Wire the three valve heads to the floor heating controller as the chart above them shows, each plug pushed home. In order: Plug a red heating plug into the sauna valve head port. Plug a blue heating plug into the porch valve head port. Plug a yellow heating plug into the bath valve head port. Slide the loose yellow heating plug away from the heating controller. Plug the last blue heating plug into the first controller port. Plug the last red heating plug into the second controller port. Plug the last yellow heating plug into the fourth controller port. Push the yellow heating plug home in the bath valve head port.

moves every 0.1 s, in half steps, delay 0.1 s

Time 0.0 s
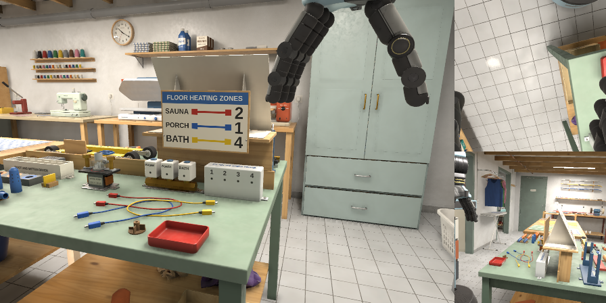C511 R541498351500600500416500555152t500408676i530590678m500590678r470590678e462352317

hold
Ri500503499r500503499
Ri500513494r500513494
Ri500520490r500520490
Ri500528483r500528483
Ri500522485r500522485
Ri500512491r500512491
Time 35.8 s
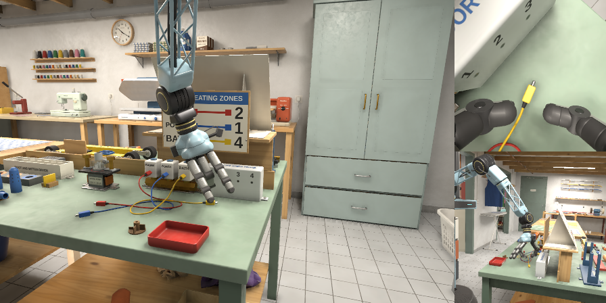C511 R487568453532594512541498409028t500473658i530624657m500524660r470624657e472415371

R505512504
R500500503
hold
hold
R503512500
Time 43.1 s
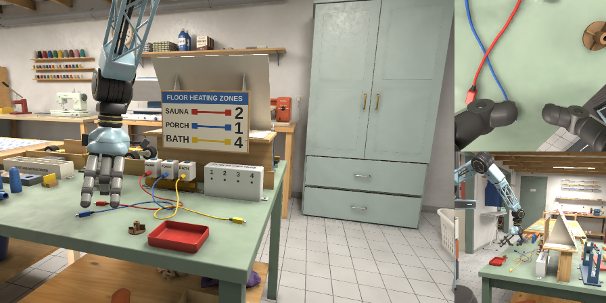C511 R418565428490599494529497404025t500474658i530625657m500523660r470625656e473411368

R434524504497496510500e495546522
R461528504498498506500e496538517
R483524502e499526510
R496510502500500503500e499512504
Re500502500
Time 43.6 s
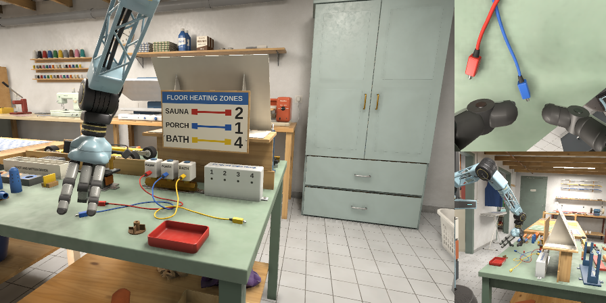C511 R405571429484598491532496405025t500474658i530625657m500523660r470625656e471422374

hold
R500502500
R499514502500498500500
R496530505500494500500
R496542507500492500500
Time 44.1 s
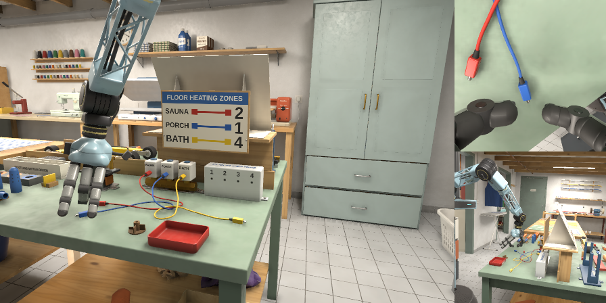C511 R405572429483598491533497406025t500474658i530625657m500523660r470625656e471423374

R498546506500494500500
R497540503
R500532500500498500500
R500520500
hold
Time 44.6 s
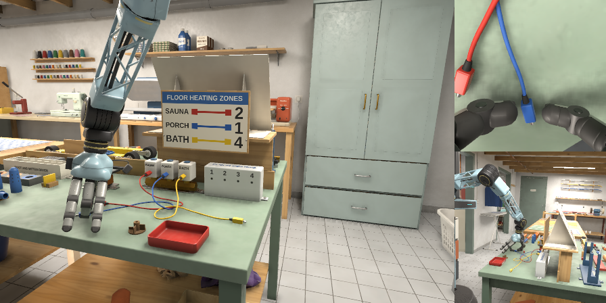C511 R404583430483598490537496407025t500474658i530625657m500523660r470625656e469431378

hold
Rt500501500m500499500
Rt500504500m500496500
Rt500505500m500495500
Rm500495500
R500500500t500504500m500495500
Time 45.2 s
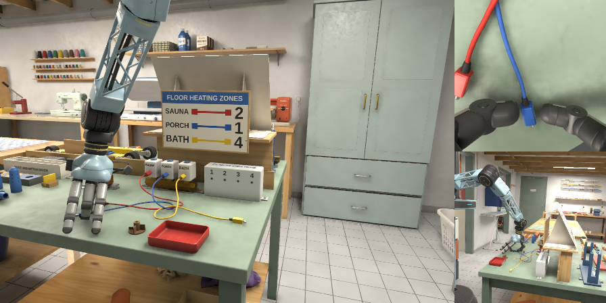C511 R404583430484598490537497407020t500477658i530625657m500520660r470625656e469432378

Rm500495500
Rt500503500m500495500
Rt500500501m500499500
Rt500504497i500498502m500492495r500497503
Rt500510493i500494505m500482488r500494505
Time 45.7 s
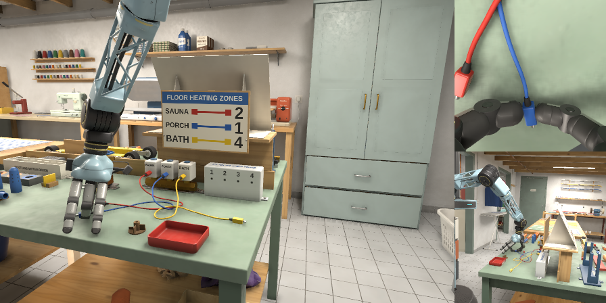C511 R404583430484598490537497407011t500480658i530625657m500515661r470625656e469432378

R500498500t500517489i500493506m500473481r500493506
R506476502500504500500t500515491i500492506m500475483r500492506
R517450504500508500500t500516491i500492506m500474483r500492506
R549434513500534503500i500492506r500492506
R585438519500566503500i500492505r500492505e552450441
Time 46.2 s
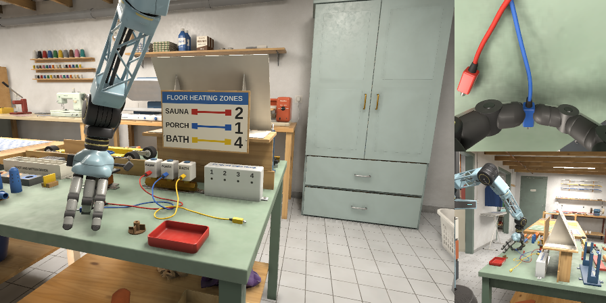C511 R405578431483598490535497406007t500482656i530616664m500512658r470615664e470428376

R613446524497588503500t500516491i500492505r500492505e555452434
R622452526493596505500i500492505r500492505e546456439
R623456530485594508500i500492505r500492505
R626460533476592514500i500492505r500492505
R628468531472590521500i500491504r500493504
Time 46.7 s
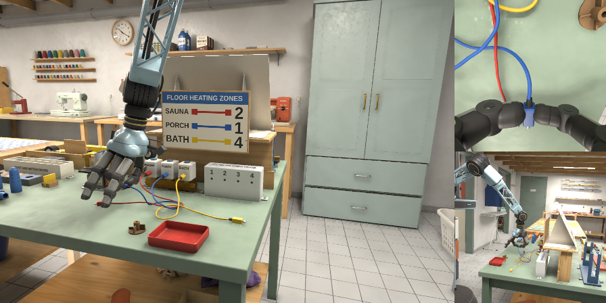C511 R432564438477597501463492407007t500483656i530604672m500513659r470604672e482416362

R626476533473590527500
R622486532477588530500
R615498534482586534500
R605512533488586537500
R597526534491586539500
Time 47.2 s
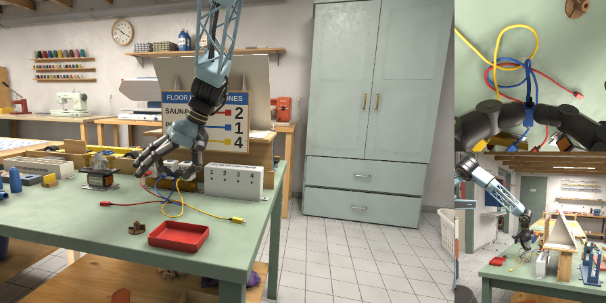C511 R463559446456590506415460466007t500483656i530595676m500513659r470597676e496428349

R583538538498578537500
R571546543503564534500
R549540544505542522500
R531530541504520511500
R511514530503506503500
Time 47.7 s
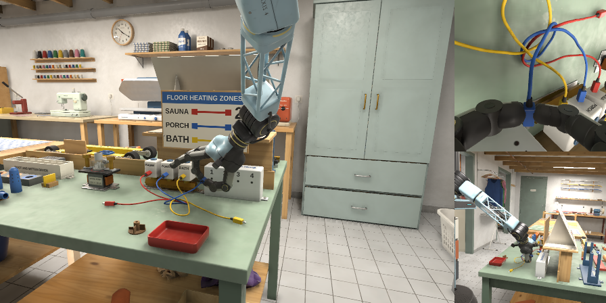C511 R483567457442574534427434519007t500483656i530595676m500513659r470597676e504451339

R503508513
hold
hold
hold
hold
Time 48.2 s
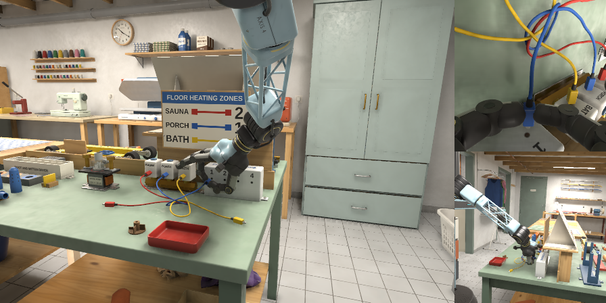C511 R485569461442573537428433521007t500483656i530595676m500513659r470597676e503455341

R500500503
R504500508
R504500511
R504500511
R503500513
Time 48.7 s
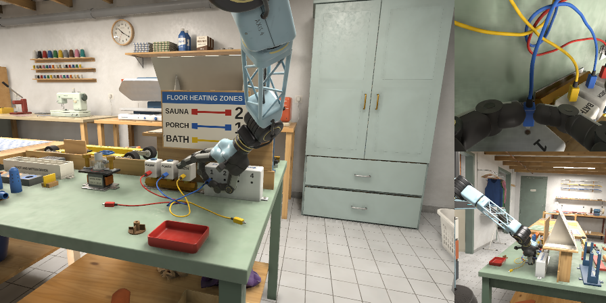C511 R485569463442573537428433520007t500483656i530595676m500513659r470597676e502456342

R504500514
R504500514
R504498511
R504498514
R506500518
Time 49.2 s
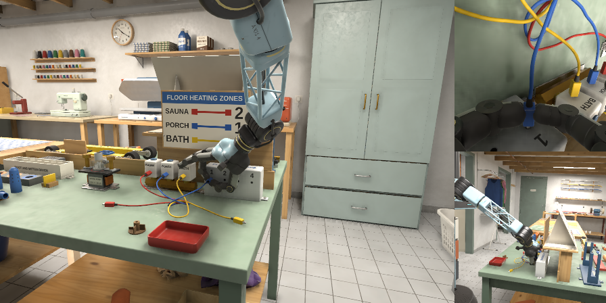C511 R486569465442573537428433520006t500483656i530595676m500513659r470597676e501458345

R505500519
R505500519
hold
hold
R500500503
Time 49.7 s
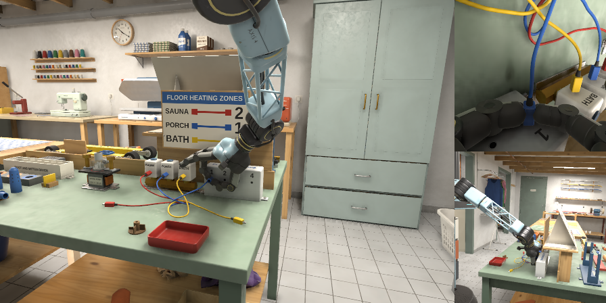C511 R486569467443573537428433520006t500483656i530595676m500513659r470597676e499459347

R498500496
hold
hold
Rt500512493m500479487
Rt500504498m500492496
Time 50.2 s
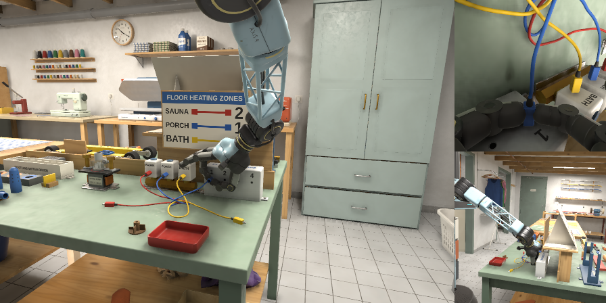C511 R486569467443573537428433520006t500483656i530595676m500513659r470597676e500458346

Rt500499500m500499500
Rm500501500
Rt500499500
hold
Rt500497500i500502499m500503500r500502499
Rt500495500m500504500
Rm500505500
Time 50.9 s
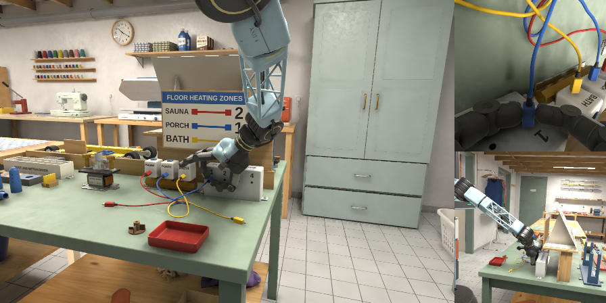C511 R486569467442573537428433520013t500480657i530596675m500516659r470598676e500458346

Rt500498500i500509496r500508495
R501496496i500518490r500516491
R511478478t500500501i500520488m500502501r500519487
R515460458500498497500i500517488r500514490
R484446450496478483500i500512491
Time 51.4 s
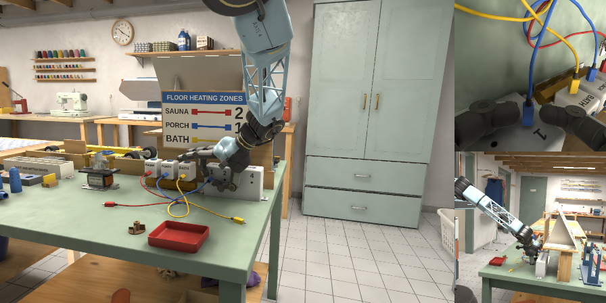C511 R487566464443573537428434520020t500477657i530614665m500520660r470614666e501457344

R439448454492454470500m500501500e498422499
R397456471492432460500i500504497e478428529
R376472477498418456500r500506495
R359484484502412457500i500501499
R347494489508412457500
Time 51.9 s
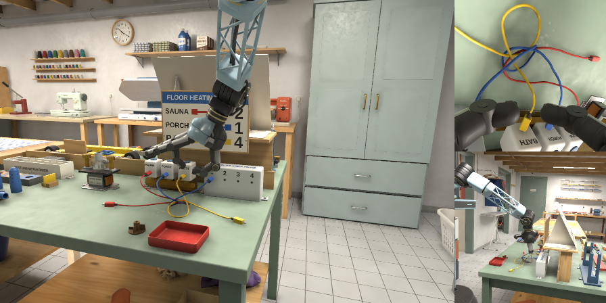C511 R468556454456589509411459479022t500476658i530624657m500521660r470616664e499437346

R346502488515412460500r500505496
R348506485524412465500i500502498r500505496e426432566
R357516484525410476500r500505496e441462552
R367522485522408487500r500505496e456494544
R389534486514414496500e474532538
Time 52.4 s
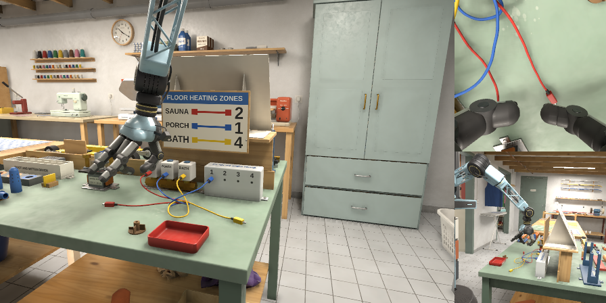C511 R431559450482598502448492415022t500476658i530623659m500521660r470622659e481419364

R412544487507424501500
R442550491502448504500r500502498
R470550496500474503500
R491534498
R498516499
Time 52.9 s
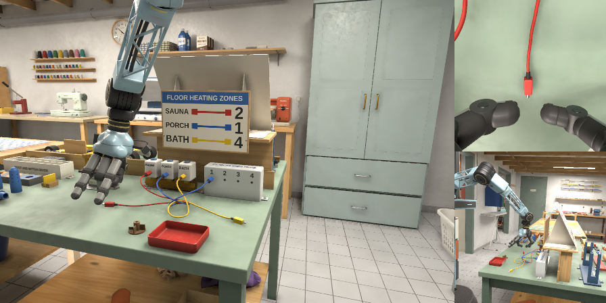C511 R414570447481598498495497400022t500476658i530623659m500521660r470623659e476429372

hold
hold
R501516498502498501500
R501534498
R503546500500496500500
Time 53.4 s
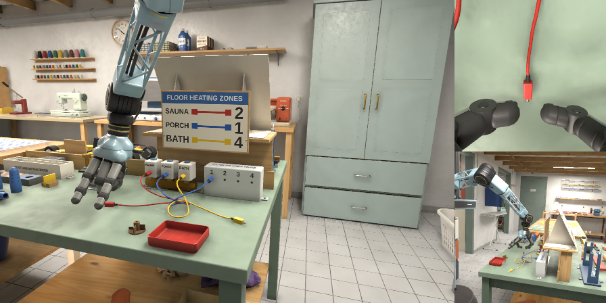C511 R414573447481598498495497400022t500476658i530623659m500521660r470623659e475431373

R500544503
R500538500
R498530499
R500516500
hold
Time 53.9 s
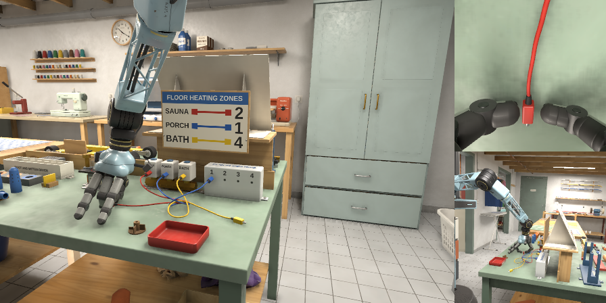C511 R414583447481598497497497400022t500476658i530623659m500521660r470623659e474439375

Rt500499500
hold
Rt500501500i500502498m500498500r500502498
Rt500505501m500495500
Rm500495500
Rt500504500m500495500
Rt500504500m500495500
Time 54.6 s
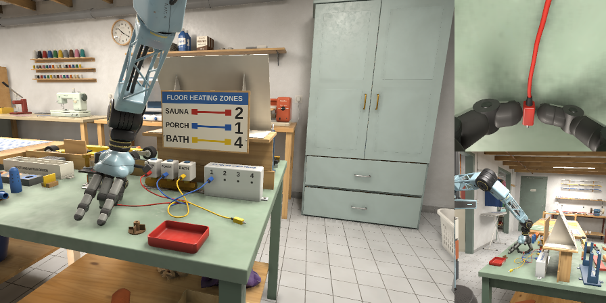C511 R414583447481598498496497400014t500480658i530622659m500517660r470622659e474439375

Rm500495500
Rt500499500m500499500
Rt500505496i500500499m500489493r500500499
Rt500512492i500497502m500479486r500497502
Rt500517489i500494505m500473481r500494505
R500496500i500492507m500475483r500494505
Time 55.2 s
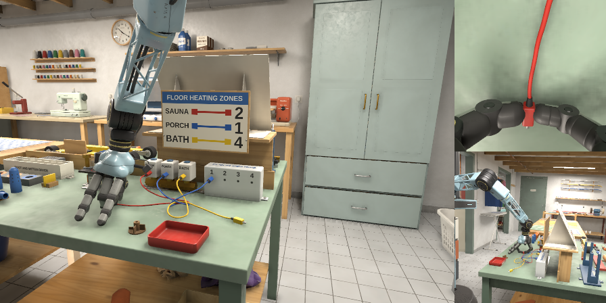C511 R414583447481598497496497400007t500482657i530621661m500513659r470618662e474439375

R502474501502500501500t500517491i500491507m500474483r500495504e513490487
R504444501i500492506r500496503e515466482
R521410497499506502500i500494504r500496503e522442471
R539390494492514501500i500496503m500473482e526432462
R571396487481532505500e534442453
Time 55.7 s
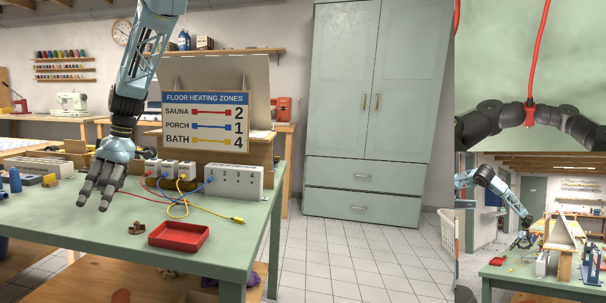C511 R415573447480598497495496400006t500483657i530610669m500513659r470610669e477433372

R598416483472548508500i500497502r500499501e541464448
R620442481466564513500i500499500e550494443
R632462480465574517500e557520441
R639482478466578521500i500499500e562538435
R642494480469578524500i500495503
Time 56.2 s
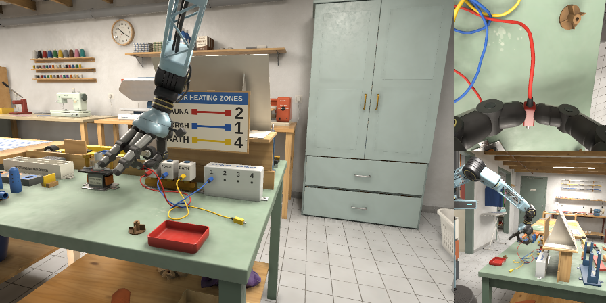C511 R443553442466593486448469420006t500483657i530607671m500513659r470607671e488425359

R642508483473578529500i500493504
R640518489477582533500
R629530496485584534500
R617536504489584532500i500497501
R598546520495584525500
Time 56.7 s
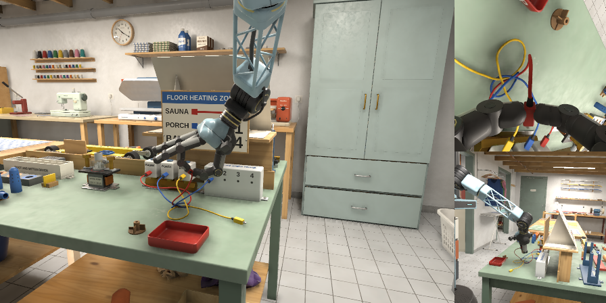C511 R477556440438578504423440479006t500483657i530600674m500513659r470607671e503441341

R584552537498582514500
R564552554501562506500i500497501
R545546564502538501500
R525534563501516498500
R514520548
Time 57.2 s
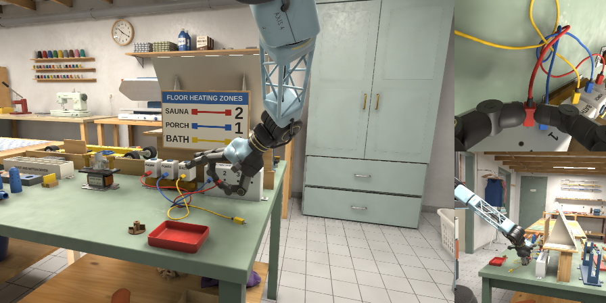C511 R494567453440572535430432520006t500483657i530596676m500513659r470606671e507456333

R508506528
hold
hold
hold
hold
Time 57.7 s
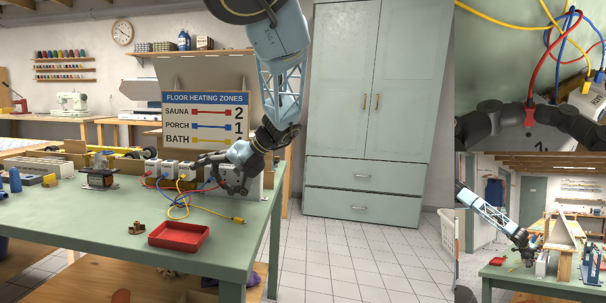C511 R496569458441573536429432520006t500483657i530595676m500513659r470606671e504461339

R499500504
R501498508
R501498511
R503500513
R503500513
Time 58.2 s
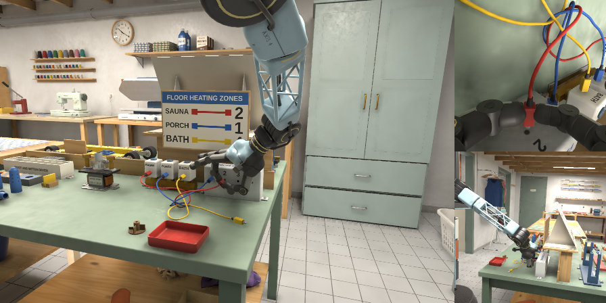C511 R496569460441573536429433520006t500483657i530595676m500513659r470606671e503461340

R504500514
R504500514
R504500511
R504500514
R504500517
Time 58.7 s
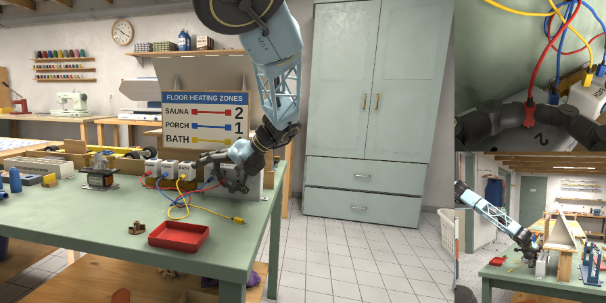C511 R497569462441573536429433520006t500483657i530595676m500513659r470606671e501463343

R505500519
R505500519
hold
R503498513
hold
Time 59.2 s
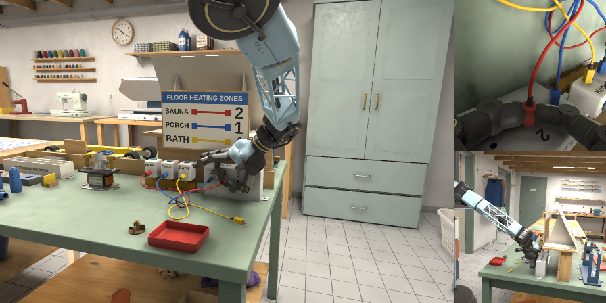C511 R497569464441573536429433520006t500483657i530595676m500513659r470606671e500464345

hold
R499498504
R497498497
R498500496
hold
hold
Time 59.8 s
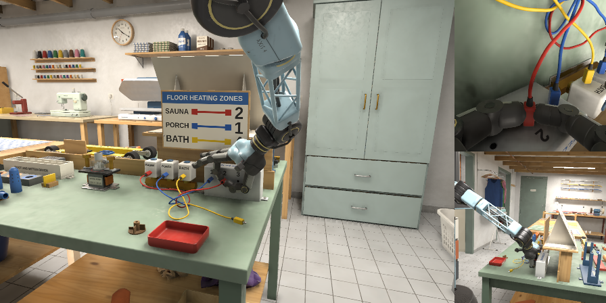C511 R497569464442573536429433520006t500483657i530595676m500513659r470606671e501463344

Rt500509495m500485492r500501500
Rt500500499m500499500
Rt500499500m500500501
Rm500500499r500500501
Rt500499500m500500499r500498502
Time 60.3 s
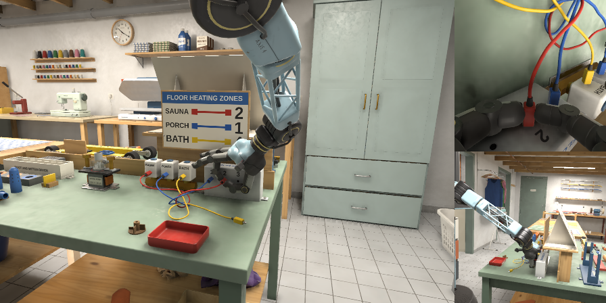C511 R497569464441573536429433520008t500482657i530595676m500514660r470606671e501463344

Rm500501499r500499501
Rt500495500i500502499m500504500r500501499
Rt500495500i500515492m500506500r500510493
R500498500i500520489r500508495
Rt500499500i500519488m500503500r500514489
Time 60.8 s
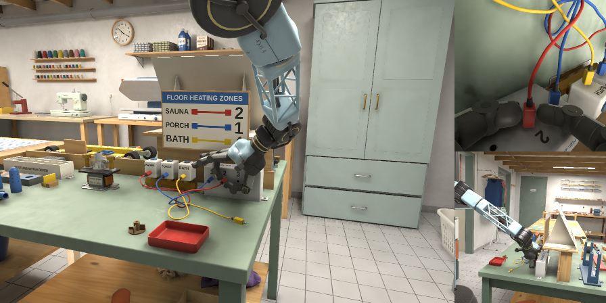C511 R497569464441573536429433520017t500478657i530599674m500518660r470607671e501463344

R506488490t500499501i500515489m500502501r500508494
R517472470i500510492r500510491
R528464442496500492500i500507494m500501500r500507494e536452441
R527468418488498480500e539426428
R520480407482502469500r500505496e532400430
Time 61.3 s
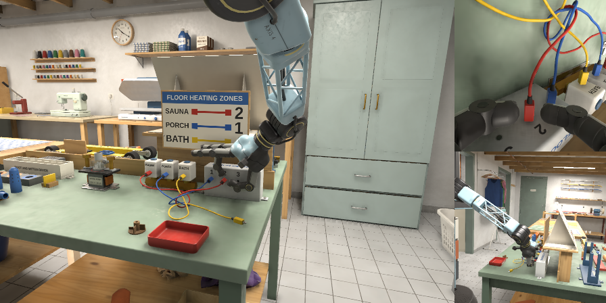C511 R499565460442573536429433521022t500476658i530622659m500521660r470621661e505458338

R512492411475514464500i500501499e519388446
R507498423475528464500e503382471
R503502437475538471500r500501499e481378505
R501500449476546475500e459374539
R500502456475548479500
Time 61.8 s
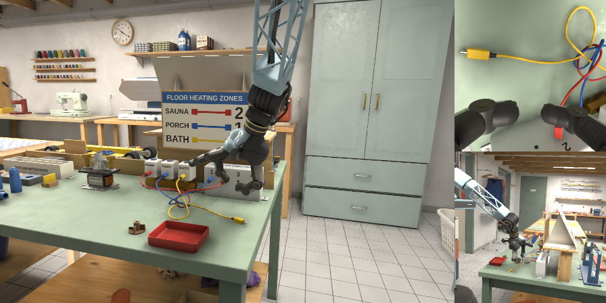C511 R505563436472592527419463545023t500476658i530624657m500522660r470625657e508430327

R501502459474550481500
R501502462474554481500
R503500466474562484500
R503498469475568487500
R505500473481576489500
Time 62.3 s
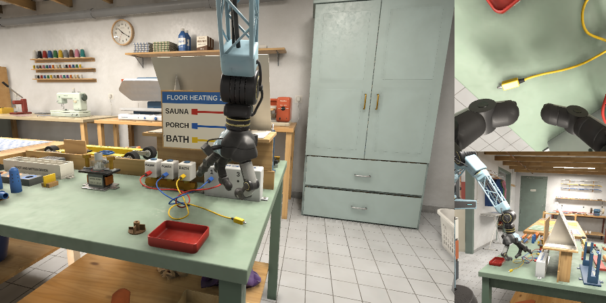C511 R506563425498599513446488583023t500476658i530624657m500522660r470625657e490404346

R504502480488584490500
R502504491495590491500
R503506503497592487500
R502514510497586487500
R500522516496576489500
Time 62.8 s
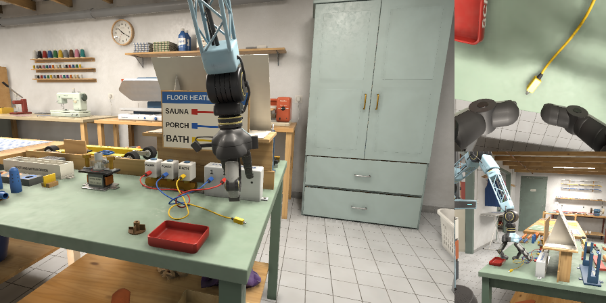C511 R508563421511599502510497599023t500476658i530624657m500522660r470625657e468398366

R500532516495554491500
R502538517496532492500
R499532510498514496500
hold
R500502500
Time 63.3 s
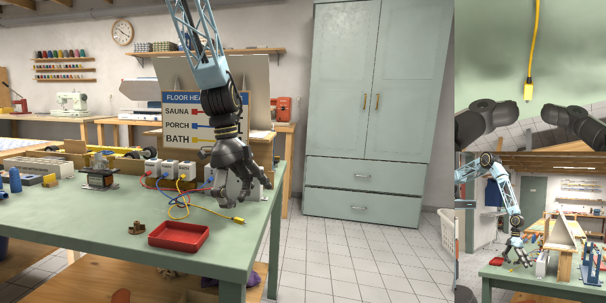C511 R508570424517598492558496582023t500476658i530624657m500522660r470625657e457407379

hold
hold
hold
R501516498500502500500
R504532498500504500500
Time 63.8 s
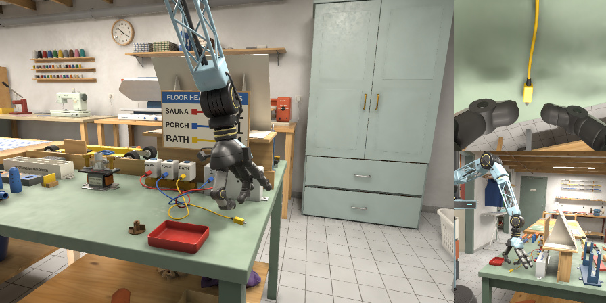C511 R508571424518598492558496582023t500476658i530624657m500522660r470625657e456407379

R504544498500504500500
R503542500500504500500
R501536498
R498528499
R500516500
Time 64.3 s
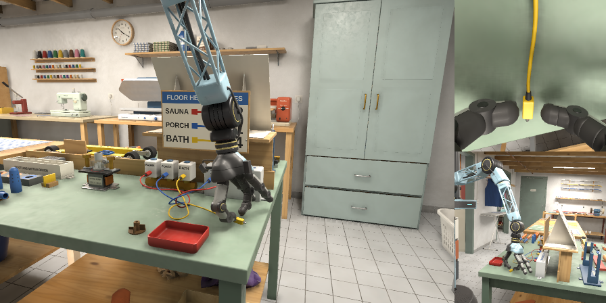C511 R509581424517598491560497580023t500476658i530624657m500522660r470625657e458416382

hold
hold
Rt500501500m500499500
Rt500505500m500495500
hold
Rm500495500
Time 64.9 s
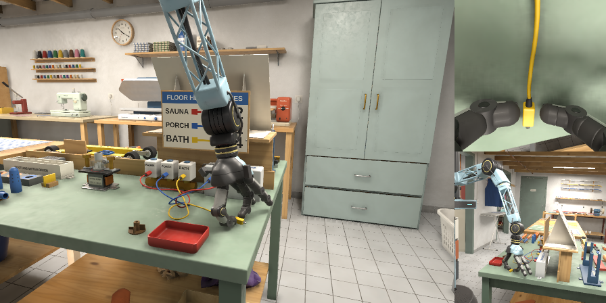C511 R509583424517598491560496580018t500478658i530624657m500519660r470625657e458417382

Rt500503500m500495500
Rt500503500m500495500
Rt500503500m500495500
Rt500502498i500499501m500495497r500499501
Rt500508495i500494505m500485490r500495504
Rt500514491i500493506m500476483r500493506
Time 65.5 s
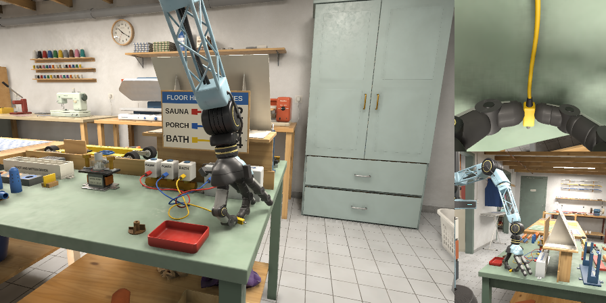C511 R509583424517598491560496580009t500481658i530624657m500514661r470625657e458417382

R503494500t500516490i500492506m500475482r500493506
R504470498t500517491i500492506m500474483r500492506
R511446496500494503500i500492506r500492506
R524440494501470508500i500492505r500492506
R536452491500442516500i500492505m500473482r500492505e584464422
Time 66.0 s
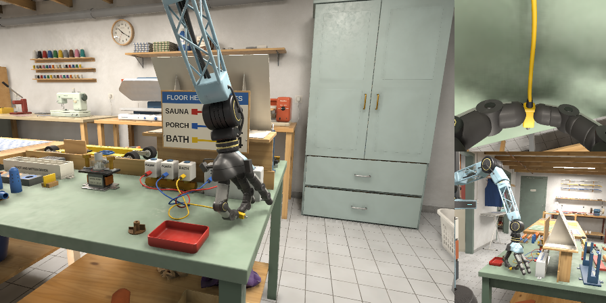C511 R509579424517598492560496580006t500483656i530615665m500513659r470615665e458412380

R536466494498422514500i500492505r500492505e592482418
R528474500499412510500i500492505
R518476507504408508500i500492505r500494503
R516478508509410508500i500491504
R515482510516418508500i500494503r500495502
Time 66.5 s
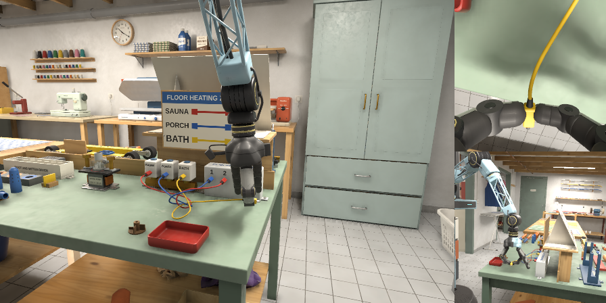C511 R516568424510600500496500600006t500483657i530602673m500513659r470604672e478407362

R511486512521428510500i500495502r500495502
R507486516522434511500r500495502
R506490518523438514500
R507492519523440516500
R505496522522440521500
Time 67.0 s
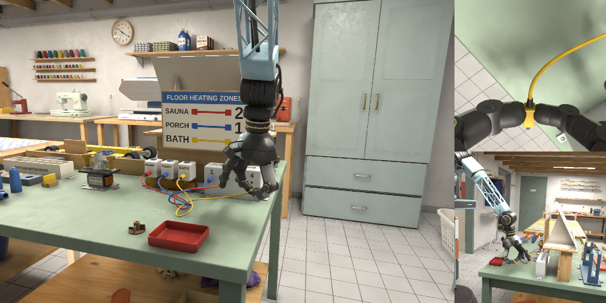C511 R518565427498599516440486579006t500483657i530595676m500513659r470596675e498413339

R504498527520440522500
R501502533522446526500
R498508543524458533500e520632488
R498514553525470539500
R493522565523486541500e481620554
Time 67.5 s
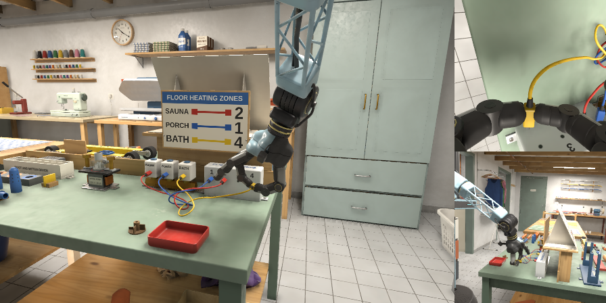C511 R518564435464590526416457532006t500483657i530595676m500513659r470595676e511442324

R493528567519500537500e468604567
R497520563514504524500e464576561
R500514547507504511500e471552547
R499508526
hold
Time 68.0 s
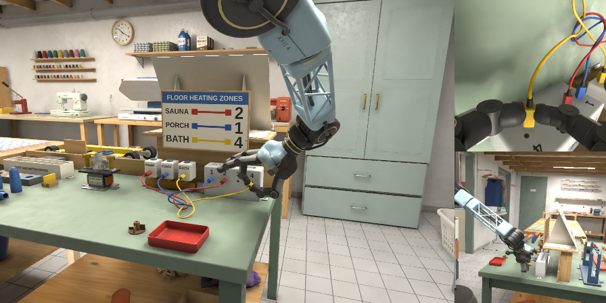C511 R517568451442573535428433520006t500483657i530595676m500513659r470595676e504466338

hold
hold
R502500504
R502502507
R502502510
